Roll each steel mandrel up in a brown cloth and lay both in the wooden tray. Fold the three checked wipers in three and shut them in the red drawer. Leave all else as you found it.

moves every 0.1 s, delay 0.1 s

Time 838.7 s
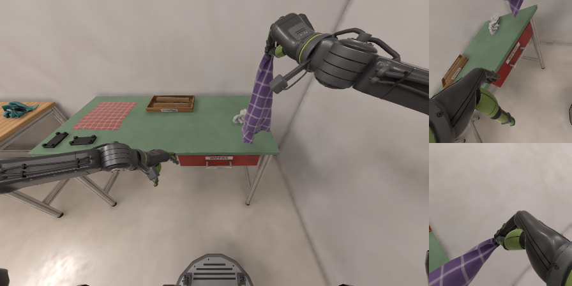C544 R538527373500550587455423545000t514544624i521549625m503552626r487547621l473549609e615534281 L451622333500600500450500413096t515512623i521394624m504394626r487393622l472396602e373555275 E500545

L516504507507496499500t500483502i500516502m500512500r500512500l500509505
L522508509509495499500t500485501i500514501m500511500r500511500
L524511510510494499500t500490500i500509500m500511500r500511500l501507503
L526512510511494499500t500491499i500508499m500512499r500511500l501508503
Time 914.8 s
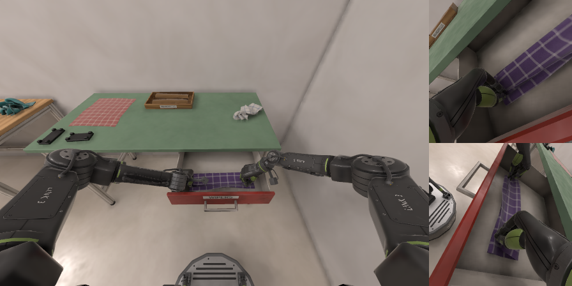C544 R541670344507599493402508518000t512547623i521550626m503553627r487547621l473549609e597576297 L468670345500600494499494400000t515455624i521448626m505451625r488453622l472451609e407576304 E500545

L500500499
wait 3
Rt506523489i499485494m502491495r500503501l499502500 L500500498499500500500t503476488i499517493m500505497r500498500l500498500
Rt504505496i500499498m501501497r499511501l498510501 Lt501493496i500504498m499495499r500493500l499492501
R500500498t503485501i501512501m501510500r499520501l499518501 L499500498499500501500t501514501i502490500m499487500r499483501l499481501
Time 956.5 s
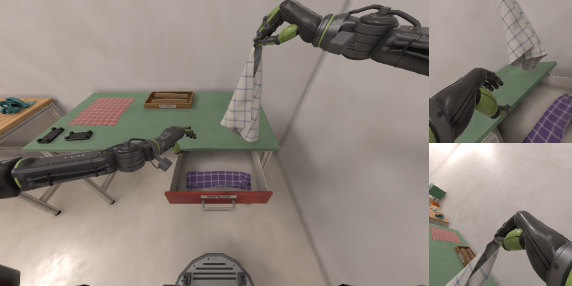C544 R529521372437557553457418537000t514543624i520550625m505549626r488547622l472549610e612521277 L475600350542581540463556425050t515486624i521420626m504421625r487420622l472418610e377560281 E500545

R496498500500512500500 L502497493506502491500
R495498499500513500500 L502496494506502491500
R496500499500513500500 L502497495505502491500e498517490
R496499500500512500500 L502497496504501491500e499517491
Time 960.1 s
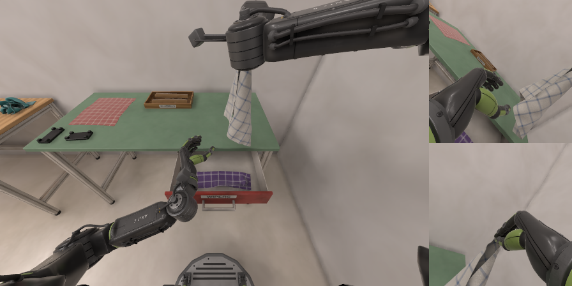C544 R522521378521557579515418555000t514543624i520550625m505549626r488547622l472549610e576499289 L490592343565504576575508435050t515486624i521420626m504421625r487420622l472418610e410618268 E500545

R500499499500505500500 L504499499498497493500e512505501
R499499499500504500500 L503499498499498495500
R499499499 L502499498
hold
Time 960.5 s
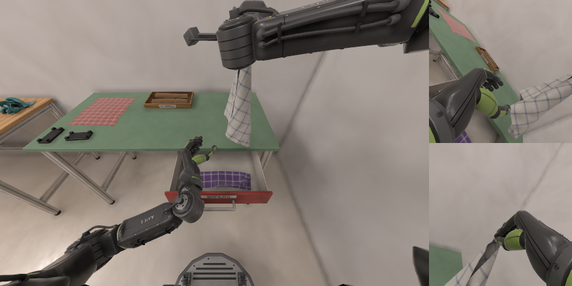C544 R522521378526557578518418555000t514543624i520550625m505549626r488547622l472549610e572498290 L491592343562500578578501438050t515486624i521420626m504421625r487420622l472418610e415620268 E500545

hold
hold
hold
hold
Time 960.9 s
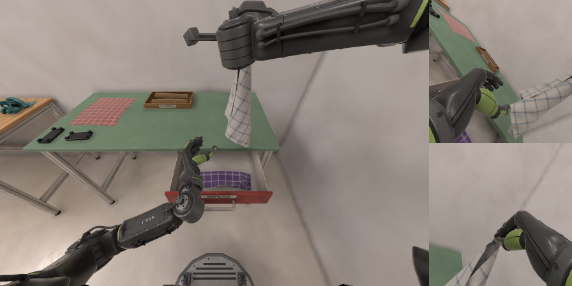C544 R522521378526557578518418554000t514543624i520550625m505549626r488547622l472549610e571498290 L492592343562500578578500438050t515486624i521420626m504421625r487420622l472418610e415621268 E500545

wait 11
L501499499
hold
hold
hold
L501496503
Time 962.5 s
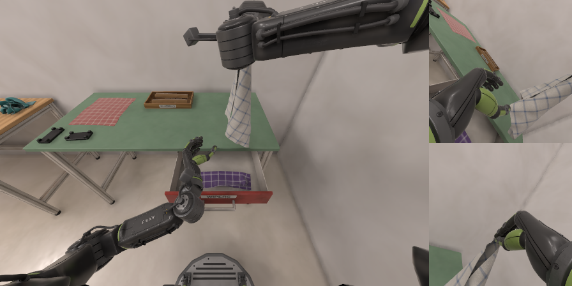C544 R522521378526557578518418555000t514543624i520550625m505549626r488547622l472549610e572498290 L492592343562500578578501438050t515486624i521420626m504421625r487420622l472418610e415621268 E500545

L502494507
L502493509
L502494509
L503493509
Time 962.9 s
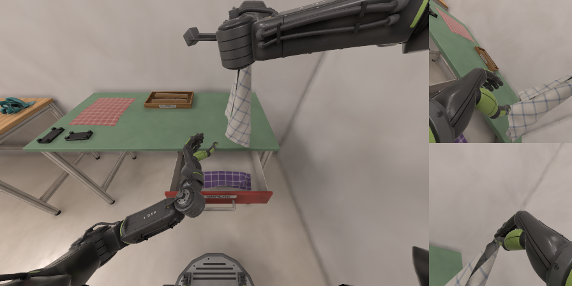C544 R522521378526557578518418554000t514543624i520550625m505549626r488547622l472549610e572498290 L492591346562500578578500438050t515486624i521420626m504421625r487420622l472418610e416620270 E500545

L504493510
L504493511e506496512
L505493511e506495512
L506493511e508496511
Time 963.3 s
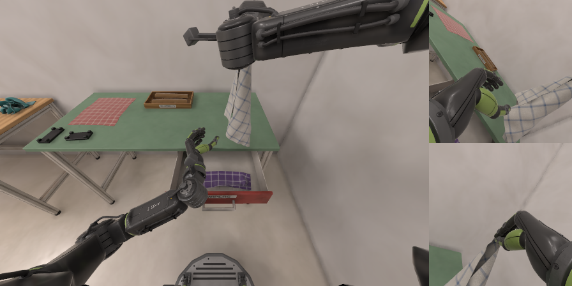C544 R522521378526557578518418555000t514543624i520550625m505549626r488547622l472549610e572498290 L494588352562500578578500438050t515486624i521420626m504421625r487420622l472418610e419619274 E500545

L506493511e509496510
L506494511e509497510
L506494511e509496510
L507495511e509496510
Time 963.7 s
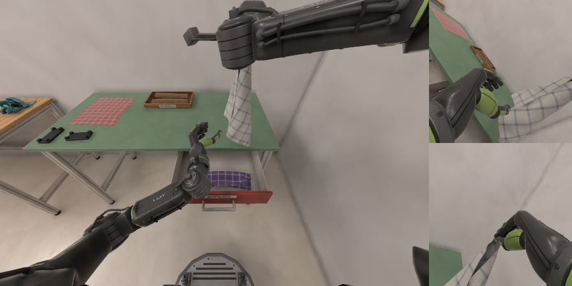C544 R522521378526557578518418554000t514543624i520550625m505549626r488547622l472549610e572498290 L496586356562500578578501438050t515486624i521420626m504421625r487420622l472418610e422617279 E500545

L508495512e510495510
L508497512e510496509
L508497511e510496509
L508498511e510496508
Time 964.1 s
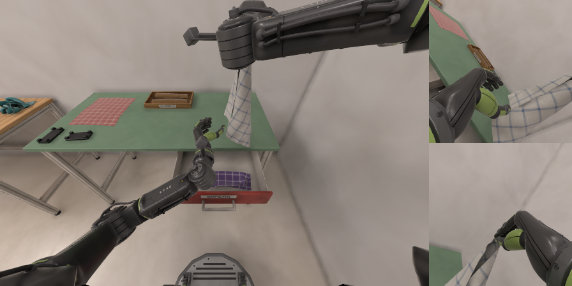C544 R522521378526557578518418554000t514543624i520550625m505549626r488547622l472549610e571498290 L500584363562500578578501438050t515486624i521420626m504421625r487420622l472418610e426616282 E500545

L508498510e510496508
L509498510e511496507
L510499509e512497507
L511499509e513496507
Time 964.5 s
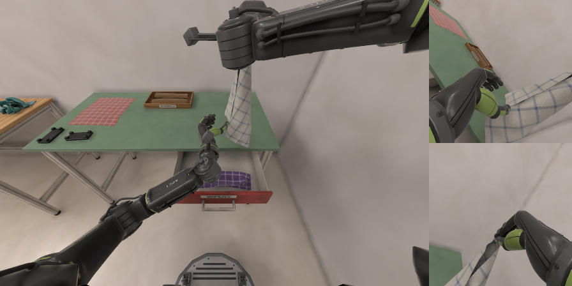C544 R522521378526557578518418554000t514543624i520550625m505549626r488547622l472549610e572498290 L504584368562500578578500438050t515486624i521420626m504421625r487420622l472418610e430614286 E500545

L512499508500499500500e513496507
L512498507
L512499506
L509499506
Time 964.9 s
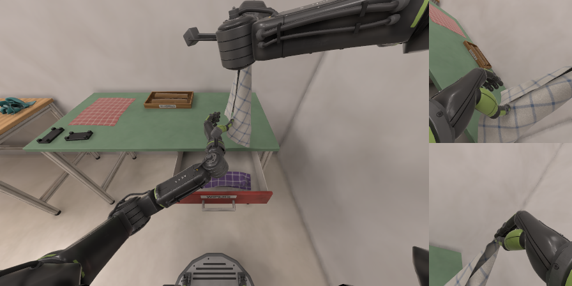C544 R522521378526557578518418554000t514543624i520550625m505549626r488547622l472549610e571498290 L510584371562500579579500438050t515486624i521420626m504421625r487420622l472418610e436613288 E500545

L505499507
L501499509
L500499509
L499499509
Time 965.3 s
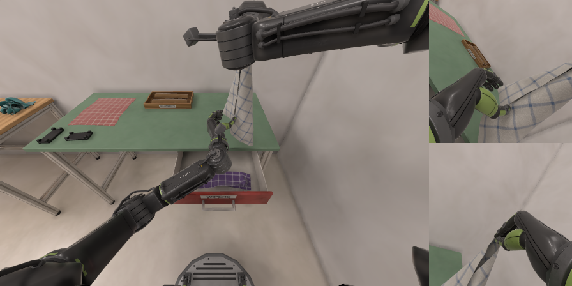C544 R522521378526557578518418555000t514543624i520550625m505549626r488547622l472549610e571498290 L512584375562500579579500438050t515486624i521420626m504421625r487420622l472418610e439612290 E500545

L498499508
L499498504
hold
hold
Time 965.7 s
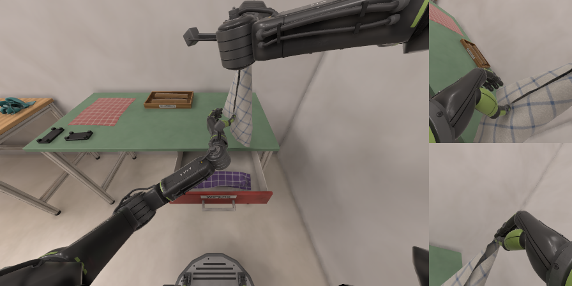C544 R522521378526557578518418555000t514543624i520550625m505549626r488547622l472549610e571498290 L512584378562500579579500438050t515486624i521420626m504421625r487420622l472418610e440611291 E500545

L499499499
hold
hold
hold
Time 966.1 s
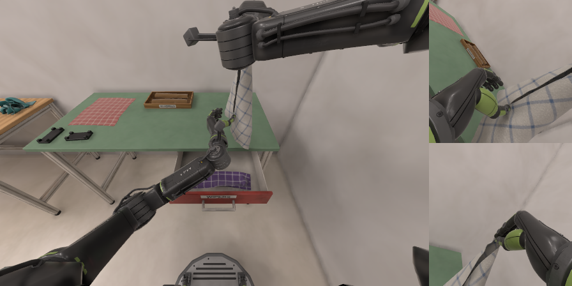C544 R522521378526557578518418554000t514543624i520550625m505549626r488547622l472549610e571498290 L512584378562500579579500438050t515486624i521420626m504421625r487420622l472418610e440611291 E500545

hold
hold
hold
hold
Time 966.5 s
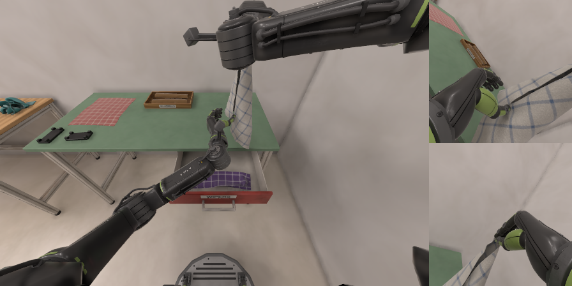C544 R522521378526557578518418554000t514543624i520550625m505549626r488547622l472549610e571498290 L512584378562500579579500438050t515486624i521420626m504421625r487420622l472418610e440611291 E500545

hold
hold
hold
hold
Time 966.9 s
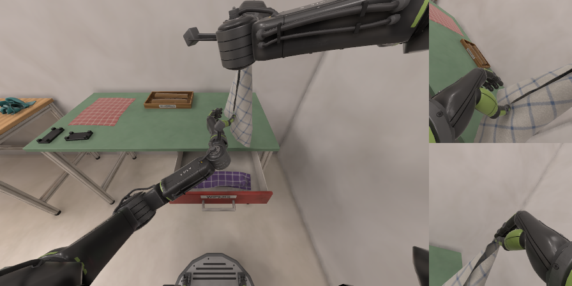C544 R522521378526557578518418554000t514543624i520550625m505549626r488547622l472549610e571498290 L512584378562500579579500438050t515486624i521420626m504421625r487420622l472418610e440611291 E500545

hold
hold
hold
hold
